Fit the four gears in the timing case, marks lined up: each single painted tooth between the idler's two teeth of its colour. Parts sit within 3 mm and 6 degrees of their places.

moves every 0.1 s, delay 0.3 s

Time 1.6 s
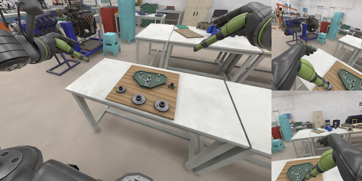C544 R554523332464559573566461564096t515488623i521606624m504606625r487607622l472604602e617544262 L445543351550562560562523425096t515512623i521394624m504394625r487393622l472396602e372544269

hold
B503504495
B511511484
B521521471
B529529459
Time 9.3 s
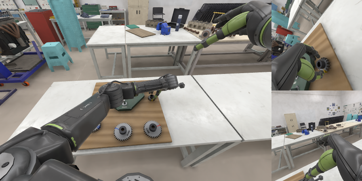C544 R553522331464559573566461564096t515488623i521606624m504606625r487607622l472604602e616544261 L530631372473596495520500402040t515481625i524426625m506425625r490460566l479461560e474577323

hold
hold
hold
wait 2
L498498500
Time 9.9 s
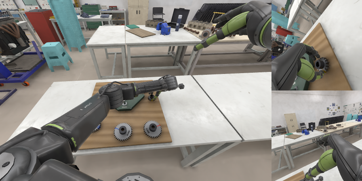C544 R553522331464559573566461564096t515488623i521606624m504606625r487607622l472604602e616544261 L530632372473596495519500402040t515481625i524426625m506425625r490460566l479461560e474578323

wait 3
Lt500495500i500505500m500505500
L500499499
Lt500495500i500505500m500505500
Lt500495500i500506500m500505500
Lt500496500i500505500m500505500
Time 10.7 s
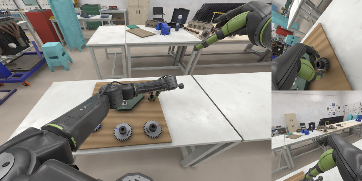C544 R553522331464559573566461564096t515488623i521606624m504606625r487607622l472604602e616544261 L530631372473596495519500402038t515480625i524427626m506426625r490460566l479461560e474578323

Lt500495500i500506500m500505500
Lt499500500i500506500m500505500
Lt500498500i500502500m500501500
Lt501491498i499503499m500503499r500499499l500500499
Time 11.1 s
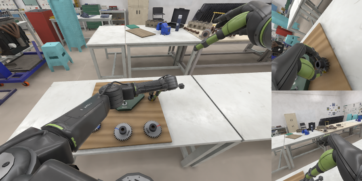C544 R553522331464559573566461564096t515488623i521606624m504606625r487607622l472604602e616544261 L530632372473596495519500402025t515474625i524435626m506434625r490460566l479461560e474578323

Lt502483496i499505498m500505498r500500497l500500497
Lt502480494i498508497m500507497l501500497
Lm500508496r500500497
L498497499i498510497m500509496r500500497l501499497
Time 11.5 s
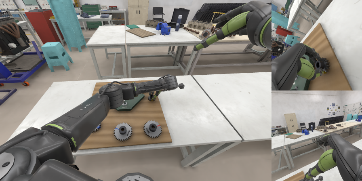C544 R553522331464559573566461564096t515488623i521606624m504606625r487607622l472604602e616544261 L530631372473596495519500402023t515474625i524437626m506435626r490460566l479461560e474578323

L498492499500502500500t501482495i499511497
L498485498500510500500r500500497l500500498
L496478497500522500500r500500497l500500498e472488512
L493475496500529500500
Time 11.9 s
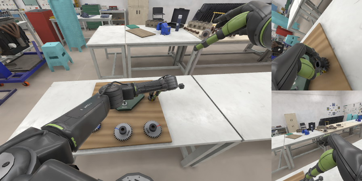C544 R553522331464559573566461564096t515488623i521606624m504606625r487607622l472604602e616544261 L530631372473596495519500402021t516472624i524436626m506436625r490460562l479461556e474578323

L488477495500532500500
L486480494500533500500r500499498l500499498
L483483494500533500500
L481486494500533500500
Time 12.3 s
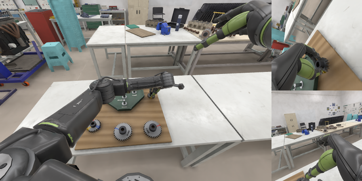C544 R553522331464559573566461564096t515488623i521606624m504606625r487607622l472604602e616543261 L528623371473596504485500401020t515472625i525437626m506436625r490460559l479460553e458573328

L479489493500533500500r500499499l500499499e451491497
L478491493500533500500
L477493493500533500500
L477494494499533500500t502482495r499498499
